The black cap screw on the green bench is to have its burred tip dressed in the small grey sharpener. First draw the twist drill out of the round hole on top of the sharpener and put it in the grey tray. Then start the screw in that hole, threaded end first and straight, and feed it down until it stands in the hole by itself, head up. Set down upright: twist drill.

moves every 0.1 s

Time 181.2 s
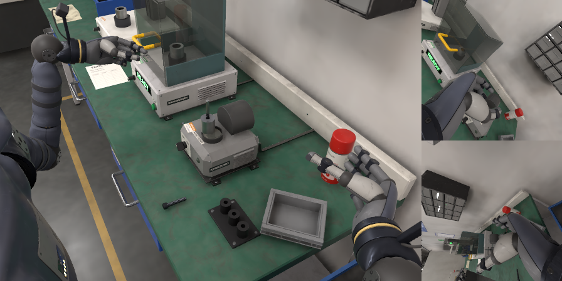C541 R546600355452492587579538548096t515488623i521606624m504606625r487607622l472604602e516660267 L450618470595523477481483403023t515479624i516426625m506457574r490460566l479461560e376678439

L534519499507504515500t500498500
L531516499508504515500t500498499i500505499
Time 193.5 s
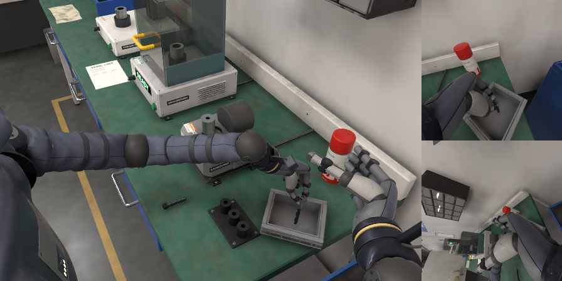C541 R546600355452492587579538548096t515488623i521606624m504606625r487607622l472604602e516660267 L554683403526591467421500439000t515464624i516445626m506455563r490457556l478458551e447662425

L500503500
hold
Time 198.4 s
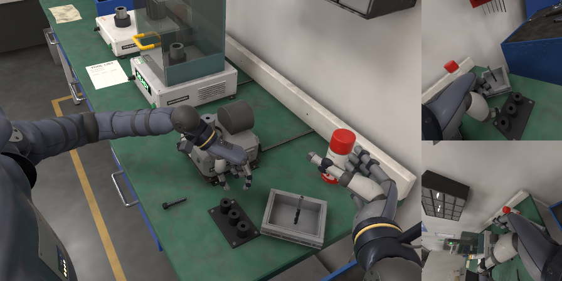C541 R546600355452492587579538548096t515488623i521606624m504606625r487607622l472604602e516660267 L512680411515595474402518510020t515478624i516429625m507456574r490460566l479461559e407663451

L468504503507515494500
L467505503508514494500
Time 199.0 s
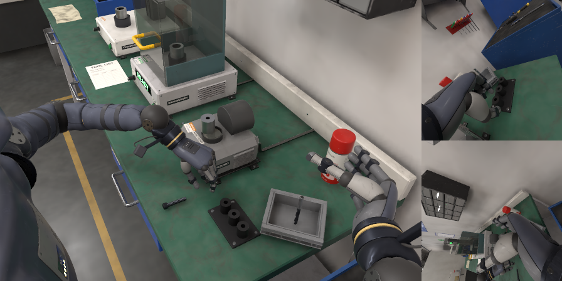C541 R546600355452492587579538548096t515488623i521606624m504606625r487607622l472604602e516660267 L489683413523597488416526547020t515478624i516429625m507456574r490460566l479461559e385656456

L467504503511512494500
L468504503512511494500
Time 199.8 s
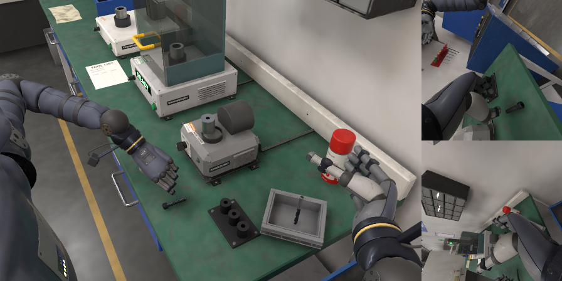C541 R546600355452492587579538548096t515488623i521606624m504606625r487607622l472604602e516660267 L466687416538592512439515578020t515478624i516429625m507456574r490460566l479461559e360636457

L487521501514510496500
L494521499513509496500
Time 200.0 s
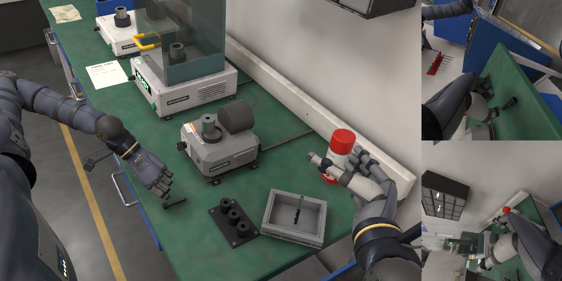C541 R546600355452492587579538548096t515488623i521606624m504606625r487607622l472604602e516660267 L462692416543588520447506585020t515478624i516429625m507456574r490460566l479461559e359634456

L498515499510506498500
L500507500
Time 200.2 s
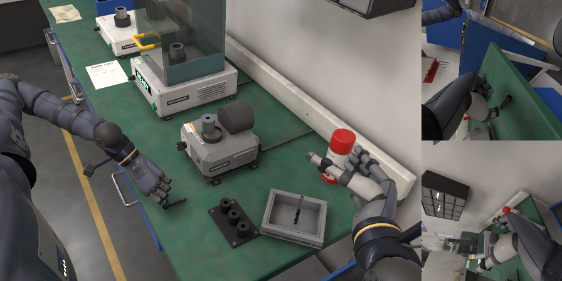C541 R546600355452492587579538548096t515488623i521606624m504606625r487607622l472604602e516660267 L462696416546585525451500587020t515478624i516429625m507456574r490460566l479461559e359636456

L500501500501501500500
L500500500
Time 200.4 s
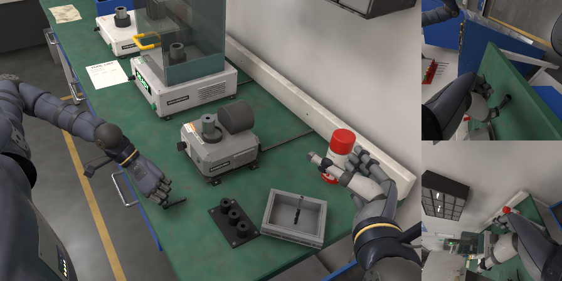C541 R546600355452492587579538548096t515488623i521606624m504606625r487607622l472604602e516660267 L462696416546585526452500588020t515478624i516429625m507456574r490460566l479461559e359636456

hold
hold
hold
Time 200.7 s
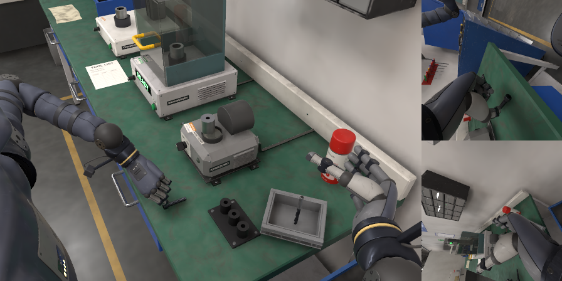C541 R546600355452492587579538548096t515488623i521606624m504606625r487607622l472604602e516660267 L462696417546585526452500588020t515478624i516429625m507456574r490460566l479461559e359637456

L500512499t500498500i499502500
L500523499t500495499i500503499m500500499
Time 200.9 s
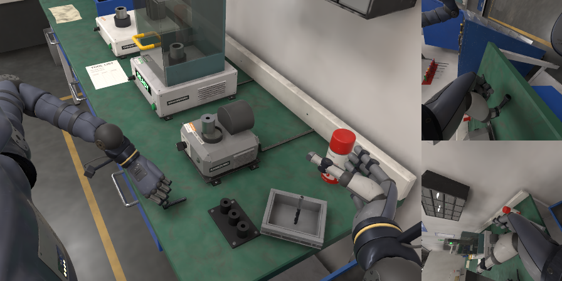C541 R546600355452492587579538548096t515488623i521606624m504606625r487607622l472604602e516660267 L462698416546585526452500588020t515478624i515429625m507456574r490460566l479461559e359638456

L500523499t500498500i500502500m499500500
L500518500t500496500i500502500
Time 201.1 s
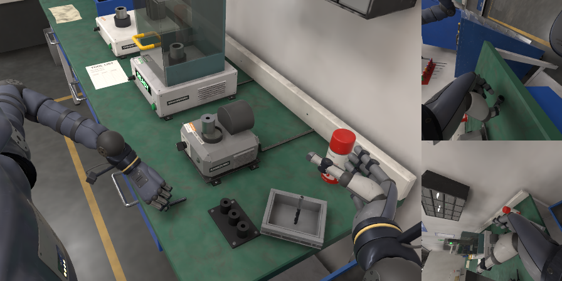C541 R546600355452492587579538548096t515488623i521606624m504606625r487607622l472604602e516660267 L462702416546585525452500588016t515475624i515431625m507456574r490460566l479461559e360641456

L499513500499499500500t500494499i500505499m500500498r500499498l500499498
L499509500t500501500i499500500m501500500r500499500l500500501
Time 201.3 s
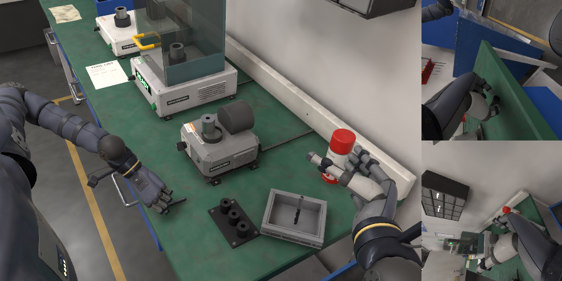C541 R546600355452492587579538548096t515488623i521606624m504606625r487607622l472604602e516660267 L462706416546585525452500588013t515472624i515432625m506456574r490460565l479461559e360642455

L500504499m500500501r500500501l500500501
hold
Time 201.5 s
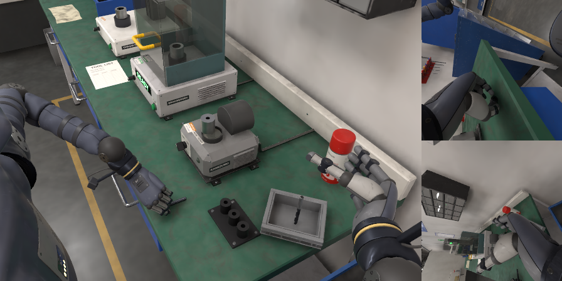C541 R546600355452492587579538548096t515488623i521606624m504606625r487607622l472604602e516660267 L462707416546585525451500587014t515473624i515432625m507457574r490459566l479461559e360643455

hold
Lt500502501
Lt500502501
Lt501502501
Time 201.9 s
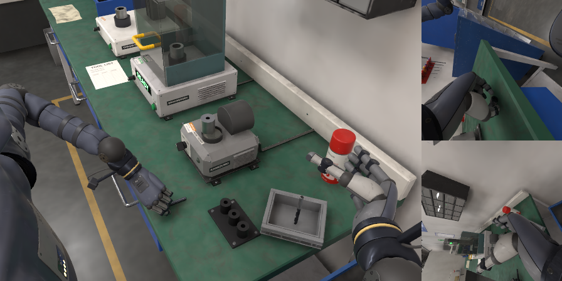C541 R546600355452492587579538548096t515488623i521606624m504606625r487607622l472604602e516660267 L462707416546585525451500587016t514475624i515431625m506457574r490460566l479461560e360643455

Lt501495500i500504500
hold
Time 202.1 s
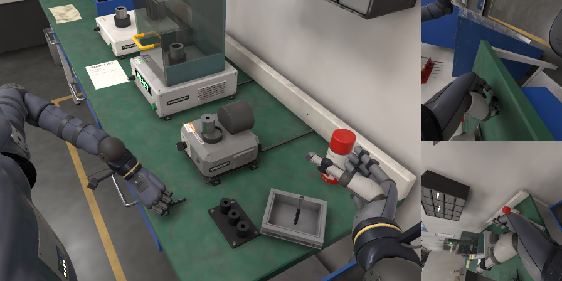C541 R546600355452492587579538548096t515488623i521606624m504606625r487607622l472604602e516660267 L462707416546585525451500587014t514474625i515432625m506457574r490460566l479461560e360643455

Lt501494500
Lt501495500i500504500
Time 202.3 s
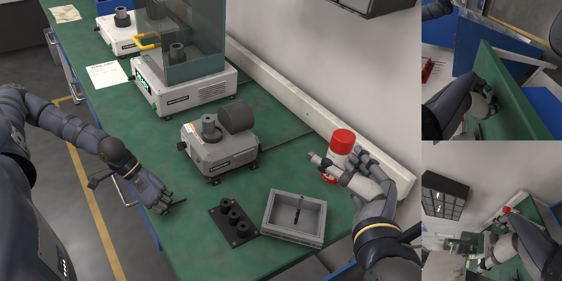C541 R546600355452492587579538548096t515488623i521606624m504606625r487607622l472604602e516660267 L462707416546585525451500587010t514471625i515434625m506457574r490460566l479461560e360643455

Lt501495500i500504500
Lt501494499i500504500
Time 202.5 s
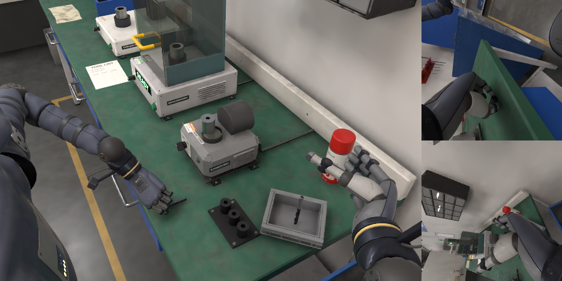C541 R546600355452492587579538548096t515488623i521606624m504606625r487607622l472604602e516660267 L462707416546585525451500587007t514469625i515437625m506457574r490460566l479461560e360643455

L500501500t501494499i500504500
Lt501492498i501507498r500500499
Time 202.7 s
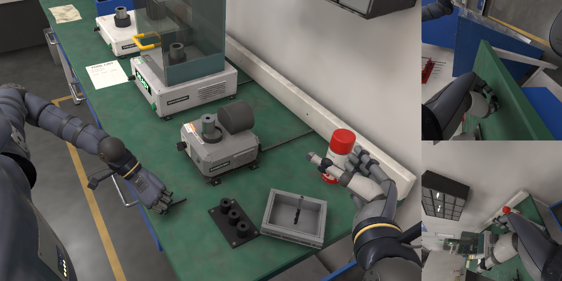C541 R546600355452492587579538548096t515488623i521606624m504606625r487607622l472604602e516660267 L462707416546585525451500587006t514467625i515437626m506456574r490460566l479461560e360643455

Lt503478492i504521492m500500497r500500497l500500498
Lt505465483i507534482l501500497
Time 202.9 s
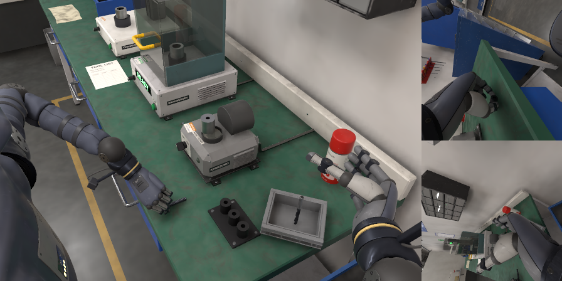C541 R546600355452492587579538548096t515488623i521606624m504606625r487607622l472604602e516660267 L462707416546585525451501587003t514466624i516438625m506456573r490460565l479461559e360643455

Lt506461479i508537479m500500497r500500497
Li508538479m500500497r500500497l501499497
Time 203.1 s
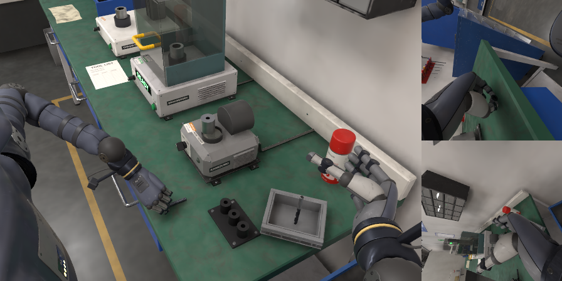C541 R546600355452492587579538548096t515488623i521606624m504606625r487607622l472604602e516660267 L462707416546585525451501587002t514465624i515438625m506456571r490460563l479461557e360643455

Lm500500497r500500497
Li508537479m500500497r500500497l500500498
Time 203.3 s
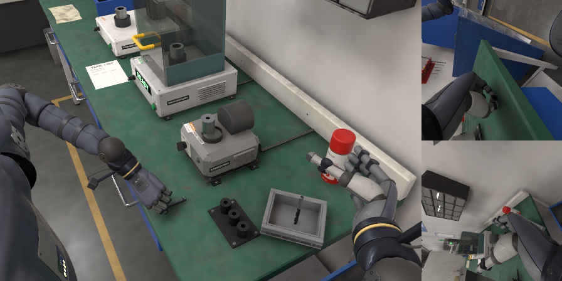C541 R546600355452492587579538548096t515488623i521606624m504606625r487607622l472604602e516660267 L462707416546585525451501587002t514464624i515438625m506456570r490460561l479460555e360643455

Lm500500497r500500497l500500498
L500496500
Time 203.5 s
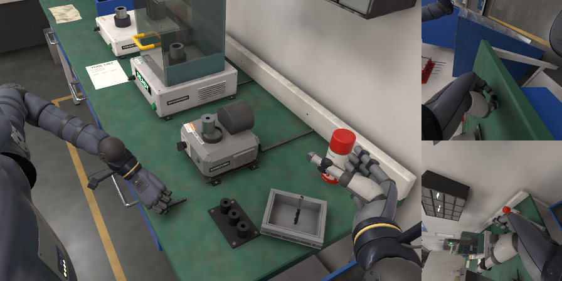C541 R546600355452492587579538548096t515488623i521606624m504606625r487607622l472604602e516660267 L462707416546585525451501587002t514464624i515438625m506456568r491460559l479460554e360643455

L500487501m500500497r500499497l500499498
L502479502499499500500t505466483i507536481m500500497l500499498
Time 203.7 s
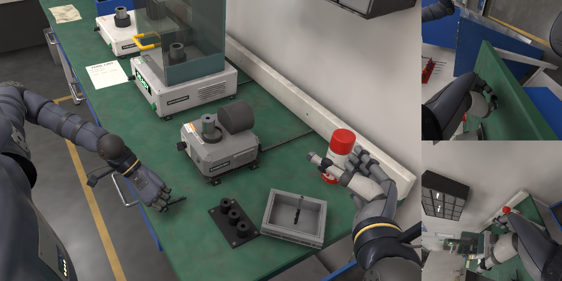C541 R546600355452492587579538548096t515488623i521606624m504606625r487607622l472604602e516660267 L462704416546585525451501587002t514464624i516438625m506456566r491459558l479460553e360641455

L504475505497497500500t504473488i506529487m500500497l500499498
L505476507493493500500t504475490i505526489m500500497r499499498
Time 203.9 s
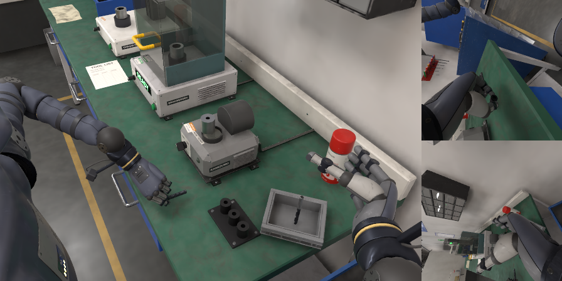C541 R546600355452492587579538548096t515488623i521606624m504606625r487607622l472604602e516660267 L463698418545586524448503586003t514465624i515438625m506456564r491459557l479459551e359639456

L506479509489490500500t504471487i506530486m500499498l500499499
L506482511487488501500t505467484i507533483r499498499
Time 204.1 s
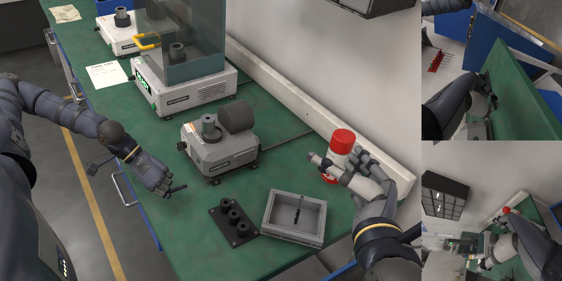C541 R546600355452492587579538548096t515488623i521606624m504606625r487607622l472604602e516660267 L464694420543588519441511580003t515465624i515438625m506455563r490458556l478459551e359635456

L507481512487487501500t505464481i508536480
L507481512487487501500t505462480i508538478
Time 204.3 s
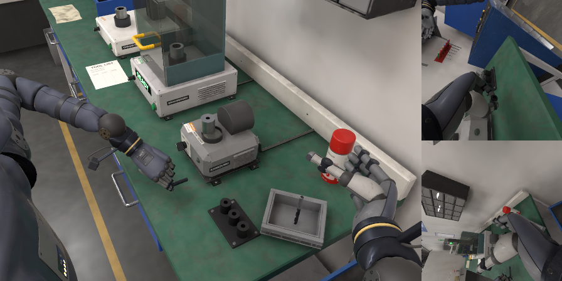C541 R546600355452492587579538548096t515488623i521606624m504606625r487607622l472604602e516660267 L466690422540590515434518572003t514465624i515438625m506455563r490457556l478458551e358633456

L507481512487487500500
L507481513487488501500
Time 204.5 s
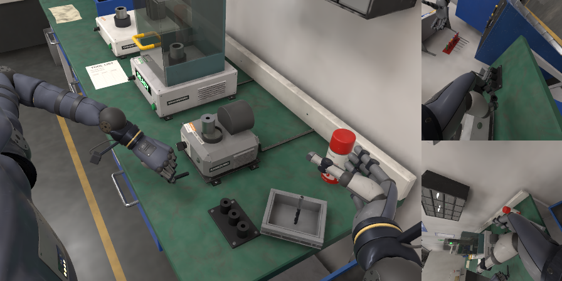C541 R546600355452492587579538548096t515488623i521606624m504606625r487607622l472604602e516660267 L467687424539591511428523566003t514465624i516438625m506455563r490457556l478458551e357630456

L507480513487488501500
L507480513487487501500
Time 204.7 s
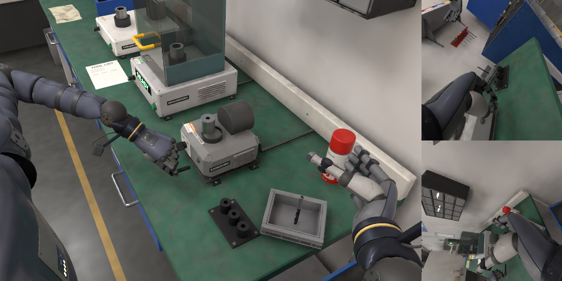C541 R546600355452492587579538548096t515488623i521606624m504606625r487607622l472604602e516660267 L468683427538592505423529556003t513465624i516439625m506455563r490457556l478458551e357629456

L507481512487487500500
L507481512488487500500
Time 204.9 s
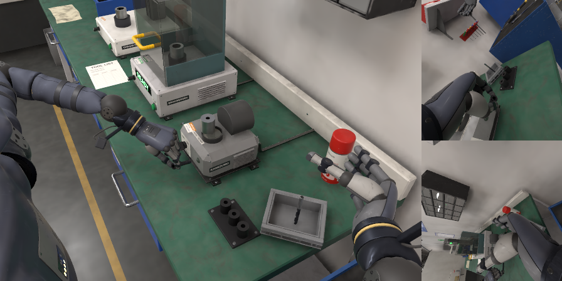C541 R546600355452492587579538548096t515488623i521606624m504606625r487607622l472604602e516660267 L470679429537593499417534545003t513465624i516439625m506455563r490457556l478458551e356627456

L507481513488487501500
L507480513487488501500
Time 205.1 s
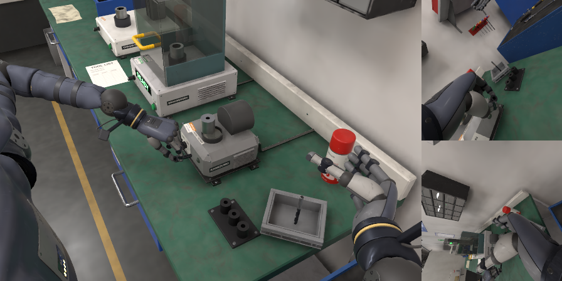C541 R546600355452492587579538548096t515488623i521606624m504606625r487607622l472604602e516660267 L472673432537593493412538530003t513465624i516439625m506455563r490457556l478458551e356625456

L507480512487488501500t508462480
L506481512487487501500
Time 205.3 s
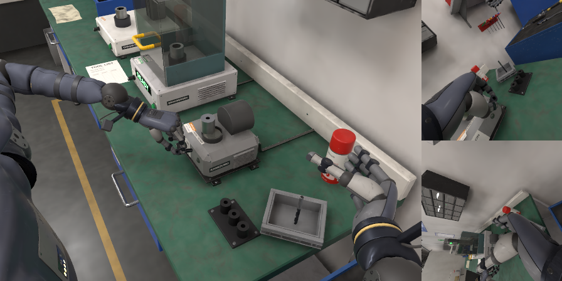C541 R546600355452492587579538548096t515488623i521606624m504606625r487607622l472604602e516660267 L473669435537592487410539518003t513465624i516439625m506455563r490457556l478458551e356624456

L506481512487487500500
L506481512487487500500
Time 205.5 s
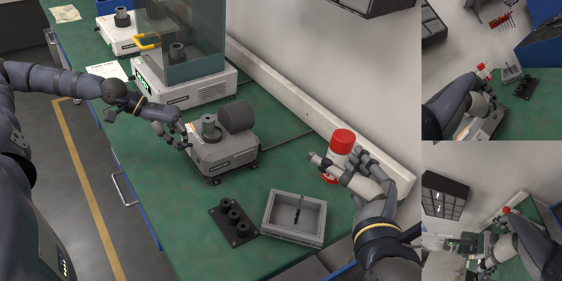C541 R546600355452492587579538548096t515488623i521606624m504606625r487607622l472604602e516660267 L474665437539590481409541505003t513465624i516439625m506455563r490457556l478458551e355623456

L506483512487488501500
L506485511487488501500
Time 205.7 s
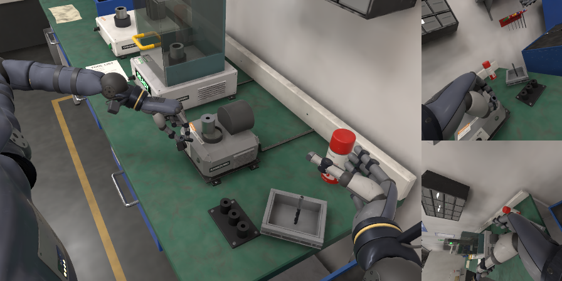C541 R546600355452492587579538548096t515488623i521606624m504606625r487607622l472604602e516660267 L475662439540589477408540495003t513465624i516439625m506455563r490457556l478458551e355623456

L505487510487487501500
L505488510488487501500
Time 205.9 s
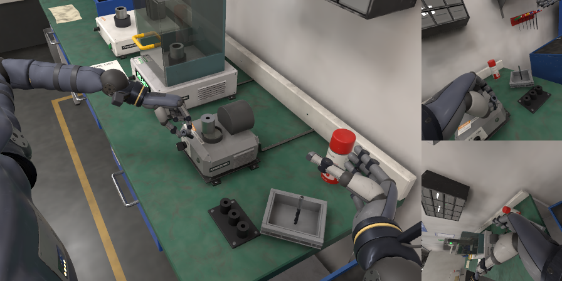C541 R546600355452492587579538548096t515488623i521606624m504606625r487607622l472604602e516660267 L477658442542586471410538479003t513465624i516439625m506455563r490457556l478458551e355622456

L505488511487487501500
L507487514487487501500t509462480i508537479
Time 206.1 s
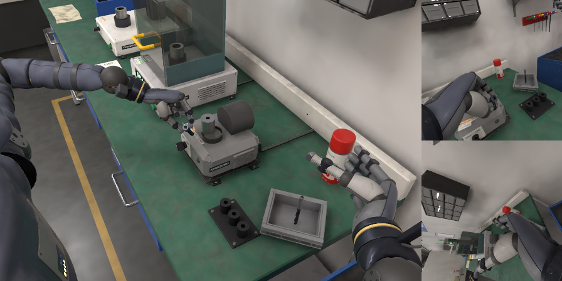C541 R546600355452492587579538548096t515488623i521606624m504606625r487607622l472604602e516660267 L478656444545583467412534467003t513465624i516439625m506455563r490457556l478458551e355623456

L510485518487487501500
L513485522487488501500
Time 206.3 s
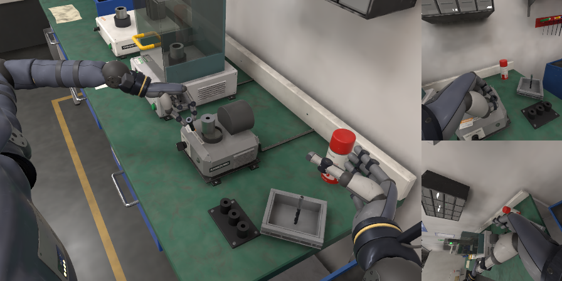C541 R546600355452492587579538548096t515488623i521606624m504606625r487607622l472604602e516660267 L481652448548580463416530455003t514465624i515439625m506455563r490457556l478458551e356625457

L514487524487488501500
L513489524487487500500
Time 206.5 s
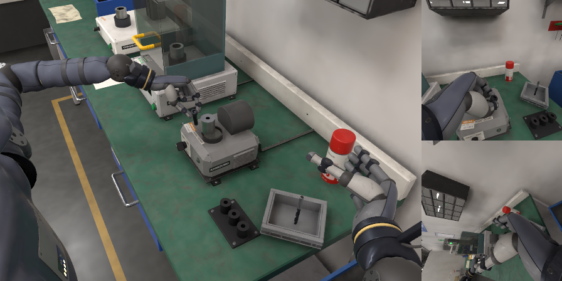C541 R546600355452492587579538548096t515488623i521606624m504606625r487607622l472604602e516660267 L483650453550577460419526448003t515465624i515439625m506455563r490457556l478458551e359629458

L512491522488487500500
L511493520488487501500
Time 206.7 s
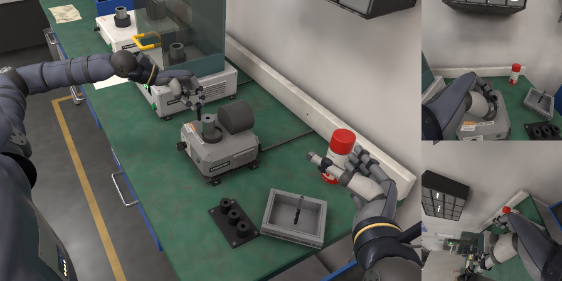C541 R546600355452492587579538548096t515488623i521606624m504606625r487607622l472604602e516660267 L487647459555572458426519435003t515465624i515439625m506455563r490457556l478458551e362632458

L511493520487487501500
L511493519487487501500
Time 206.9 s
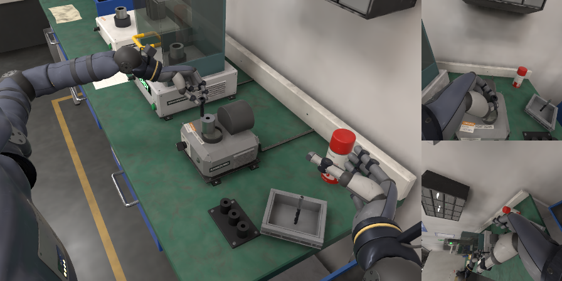C541 R546600355452492587579538548096t515488623i521606624m504606625r487607622l472604602e516660267 L489646462558569456431513429003t515465624i515439625m506455563r490457556l478458551e365635459

L510494518487487501500
L508499514490490501500e510504502
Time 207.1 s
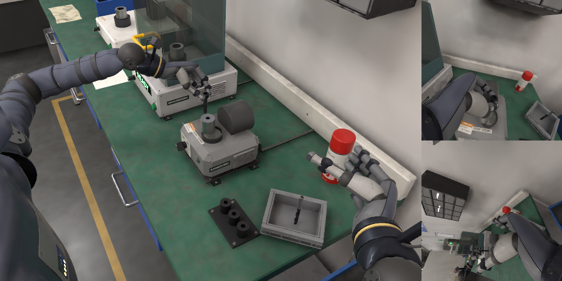C541 R546600355452492587579538548096t515488623i521606624m504606625r487607622l472604602e516660267 L492645467562564455440503420003t515465624i515439625m506455563r490457556l478458551e369637459

L505507509495495500500
L502509505498498500500
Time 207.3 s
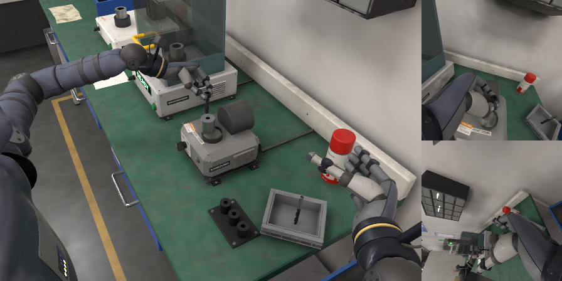C541 R546600355452492587579538548096t515488623i521606624m504606625r487607622l472604602e516660267 L492647468563563455442501419003t515465624i515439625m506455563r490457556l478458551e370638460

hold
hold
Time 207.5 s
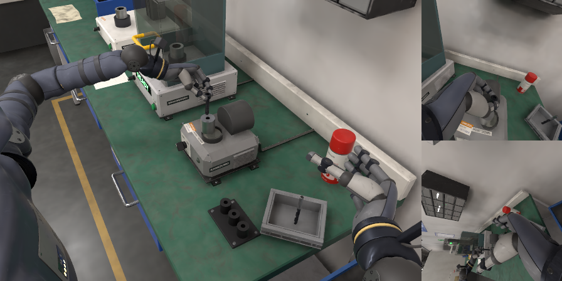C541 R546600355452492587579538548096t515488623i521606624m504606625r487607622l472604602e516660267 L492647469563563455442500418003t515465624i515439625m506455563r490457556l478458551e370638460

hold
L500501499500500499500
L499503499499500498500
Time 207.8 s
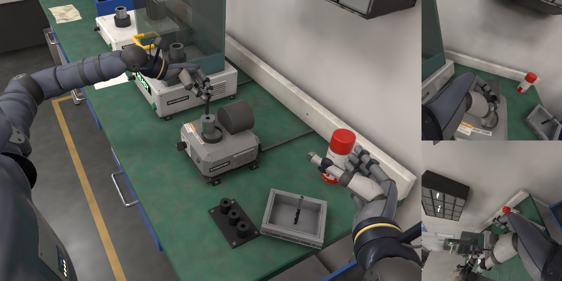C541 R546600355452492587579538548096t515488623i521606624m504606625r487607622l472604602e516660267 L492647469564563455442500418003t515465624i515439625m506455563r490457556l478458551e370638460

L499505499499500497500
L499506499499500496500
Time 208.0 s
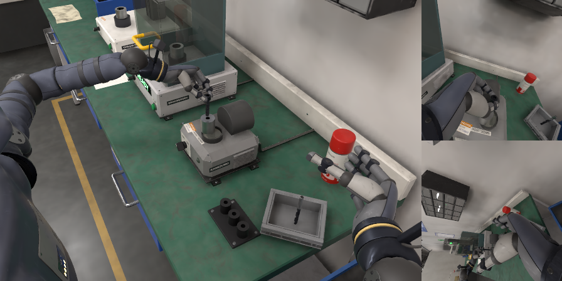C541 R546600355452492587579538548096t515488623i521606624m504606625r487607622l472604602e516660267 L492649468565561455442501418003t515465624i515439625m506455563r490457556l478458551e369638459

L499505499499500497500
L499505499
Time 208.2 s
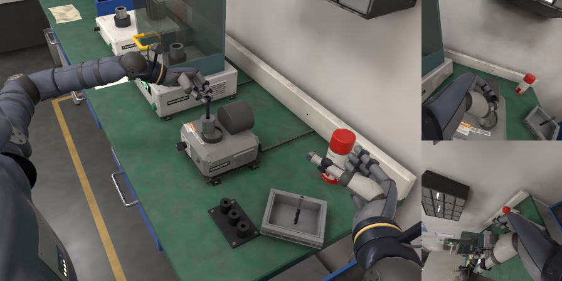C541 R546600355452492587579538548096t515488623i521606624m504606625r487607622l472604602e516660267 L492650468567559454442502418003t515465624i515439625m506455563r490457556l478458551e367638459

L499505499500500499500
L500505500
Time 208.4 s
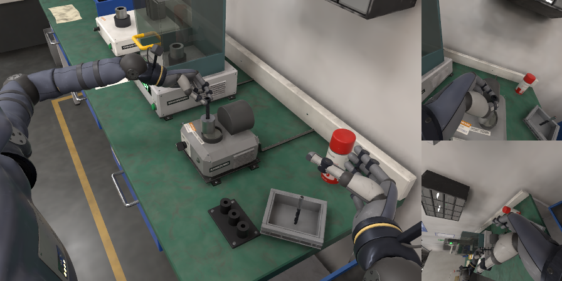C541 R546600355452492587579538548096t515488623i521606624m504606625r487607622l472604602e516660267 L492651468567558454442502418003t515465624i515439625m506455563r490457556l478458551e367638459

L500505500
L500505500
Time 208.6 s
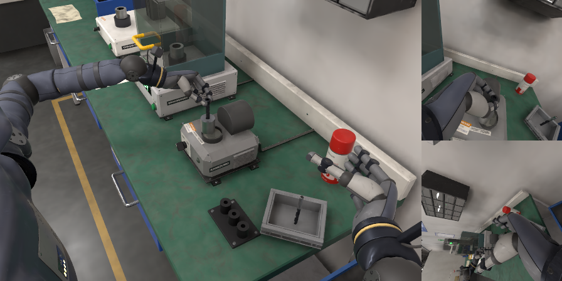C541 R546600355452492587579538548096t515488623i521606624m504606625r487607622l472604602e516660267 L492652468567558454442502418003t515465624i515439625m506455563r490457556l478458551e367638459

L500505499
L500506499
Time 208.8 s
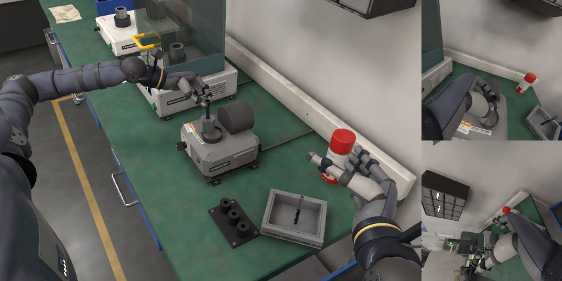C541 R546600355452492587579538548096t515488623i521606624m504606625r487607622l472604602e516660267 L492653468567558454442502418003t515465624i515439625m506455563r490457556l478458551e367638459

L500506500
L500505500
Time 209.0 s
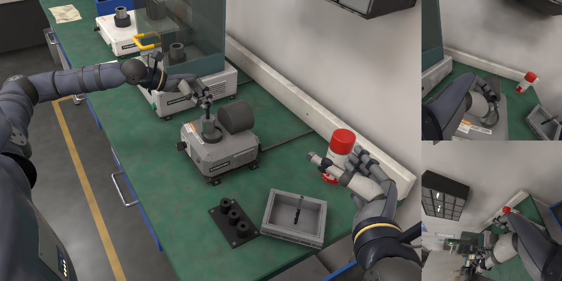C541 R546600355452492587579538548096t515488623i521606624m504606625r487607622l472604602e516660267 L492655468567558454442502418003t515465624i515439625m506455563r490457556l478458551e367639458

L500505500
L499505500
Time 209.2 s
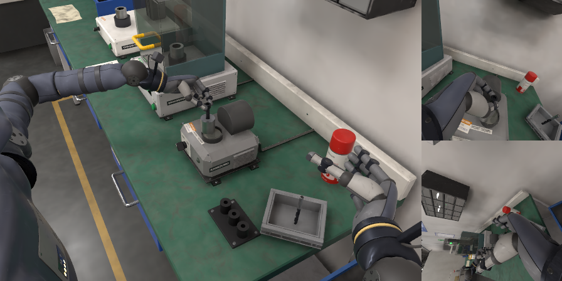C541 R546600355452492587579538548096t515488623i521606624m504606625r487607622l472604602e516660267 L492656468567558454442502418003t515465624i515439625m506455563r490457556l478458551e366639458

L499505500
L500505500
